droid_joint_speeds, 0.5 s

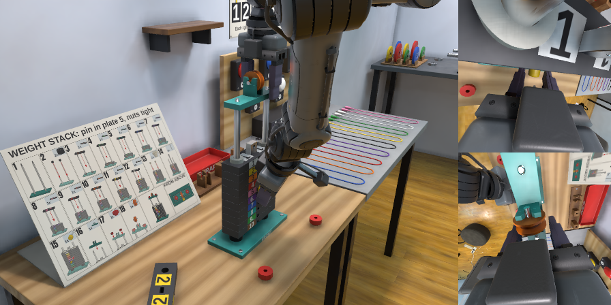R joints -13 16 -51 114 1 -94 -39, 206 -32 349, 0 0 -100, 100 1 0, 57. L joints -19 8 -52 64 16 -12 46, 160 -2 121, 43 -34 -84, 1 -93 38, 38. Torso joints 771. Base. Camera -255 704 577, 55 -74 -40, -80 -60 0

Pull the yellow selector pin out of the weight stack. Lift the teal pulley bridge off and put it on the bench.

[0.00, 0.00, 0.00, 0.00, 0.00, 0.00, 0.00, 0.69, 0.00, 0.00, 0.00, 0.00, 0.00, 0.00, 0.00, 1.00, 0.000, 0.000, 0.000, 0.000]
